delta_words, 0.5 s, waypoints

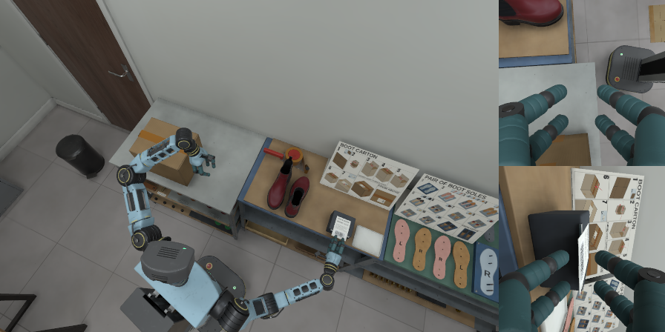R 453 1390 264, 41 14 90, 6 -99 13, 25, tips 19 -21 131, 19 21 131, -19 21 131, -19 -21 131. L -199 1096 536, 31 94 -16, -47 0 -88, 30, tips 19 23 131, 19 -23 131, -19 -23 131, -19 23 131. Base. Camera 1482, 0 89 45, 100 0 0

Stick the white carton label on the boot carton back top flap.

R right 4 down 1 away 11 tipaway 0 close 20t500512500i500491500m500491500r500509500 L right 0 open 1t500500500i500500500m500499501r500501500 B500500500
